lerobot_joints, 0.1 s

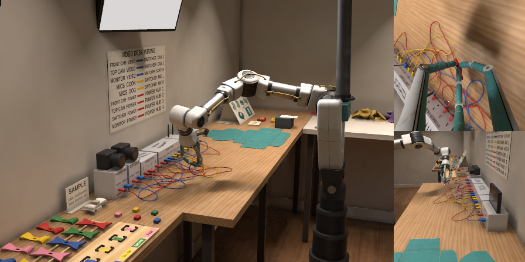R joints 106 -5 -115 75 103 -102 -12, 591 2 95, -4 -54 -84, 6 84 -54, 7, tips 0 -16 201, 7 2 200, -5 2 200. Torso joints 343. Base. Camera -151 1937 717, 35 -91 -22, -93 -36 0
{"j1.pos": 105.8, "j2.pos": -5.0, "j3.pos": -114.6, "j4.pos": 74.8, "j5.pos": 103.4, "j6.pos": -101.5, "j7.pos": -12.3, "grip.pos": 4, "thumb_x.pos": 0.0, "thumb_y.pos": -16.5, "thumb_z.pos": 201.1, "index_x.pos": 6.7, "index_y.pos": 2.1, "index_z.pos": 200.0, "middle_x.pos": -5.4, "middle_y.pos": 2.1, "middle_z.pos": 199.6, "t1.pos": 343.4, "forward.pos": 0.0, "left.pos": 0.0, "turn_left.pos": 0.0}

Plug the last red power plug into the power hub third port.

{"j1.pos": 107.8, "j2.pos": -4.7, "j3.pos": -119.0, "j4.pos": 84.9, "j5.pos": 88.9, "j6.pos": -94.3, "j7.pos": -31.4, "grip.pos": 0, "thumb_x.pos": 0.0, "thumb_y.pos": -9.8, "thumb_z.pos": 199.1, "index_x.pos": 3.2, "index_y.pos": -3.7, "index_z.pos": 198.1, "middle_x.pos": -3.0, "middle_y.pos": -2.3, "middle_z.pos": 197.2, "t1.pos": 344.1, "forward.pos": 0.1, "left.pos": 0.0, "turn_left.pos": 0.0}
